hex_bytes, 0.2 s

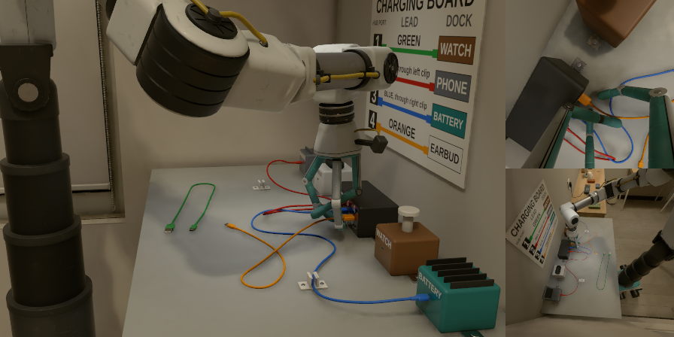R 164 352 859, 10 99 4, -96 11 -26, 52, tips 0 53 154, 20 11 177, -18 10 176. Base. Camera 362, 0 27 96, 100 0 0

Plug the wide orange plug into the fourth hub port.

7F78327A3800800800C8F80057F8B581081178D7E181178A800800800
